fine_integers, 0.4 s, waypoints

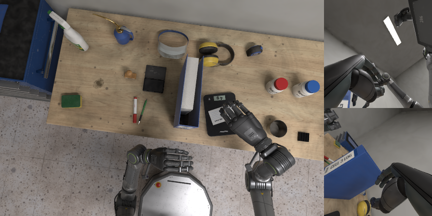R 690 -55 290, 59 24 -77, 35 78 51, 41, tips 18 27 148, 25 85 149, 4 85 149, -15 86 145, -32 88 130. L 463 75 252, 8 -100 0, 3 0 -100, 24, tips 18 -35 148, 25 -76 150, 5 -77 149, -15 -77 145, -33 -79 130. Camera 569 208 1170, 12 0 -99, 13 -99 1
69005,-5486,28959,6947,24414,5598,4056,1788,2657,14780,2500,8500,14888,449,8486,14902,-1455,8568,14481,-3246,8782,13010,46304,7461,25198,-491,21718,-21655,2370,1799,-3511,14769,2470,-7636,14950,460,-7687,14920,-1456,-7692,14506,-3269,-7931,12992

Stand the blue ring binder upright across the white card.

71460,2007,36868,3888,25409,3179,5085,1781,1970,14780,2482,9170,14889,447,9112,14904,-1455,9232,14483,-3250,9407,13013,46280,7494,25205,-483,21729,-21648,2342,1799,-3490,14850,2468,-7657,14955,462,-7695,14917,-1453,-7699,14504,-3266,-7938,12990
